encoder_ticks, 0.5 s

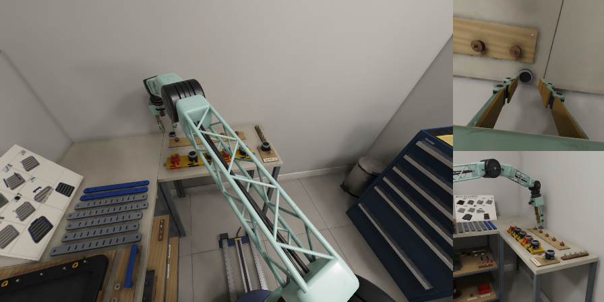R joints -22 74 35 -6 59 25, 1121 415 67, 22 0 -97, 0 100 0, 61. Torso joints 145. Base. Camera 62 196 780, 72 -13 -68, -17 -99 0
1795,2893,2441,1982,2724,2332,61,145,0,0,2048

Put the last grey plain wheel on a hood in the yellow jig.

1794,2885,2470,1975,2691,2338,61,145,0,0,2048
